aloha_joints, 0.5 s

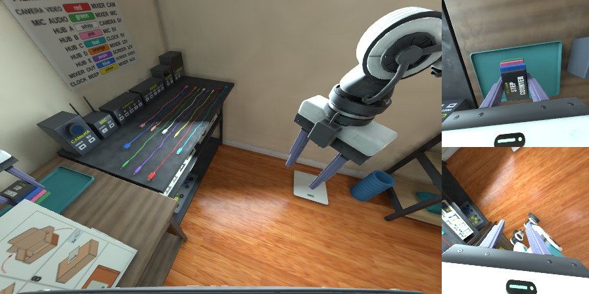R joints 139 47 -125 125 -62 76 -55, 349 -199 1053, 1 0 -100, -87 -50 0, 60. L joints 95 84 -110 66 -83 76 -125, 374 658 879, 0 0 -100, -95 30 0, 57. Torso joints 387. Base. Head 0 47. Camera 150 0 1355, 68 0 -73, 0 -100 0
[1.655, 1.460, -1.928, 1.159, -1.453, 1.326, -2.189, 0.45, 2.428, 0.822, -2.181, 2.183, -1.075, 1.335, -0.965, 0.47, 0.387, 0.000, 0.000, 0.000, -0.001, 0.820]

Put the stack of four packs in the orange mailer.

[1.680, 1.471, -1.906, 1.172, -1.475, 1.368, -2.183, 0.37, 2.429, 0.824, -2.181, 2.185, -1.076, 1.335, -0.965, 0.47, 0.387, 0.000, 0.000, 0.000, -0.004, 0.817]
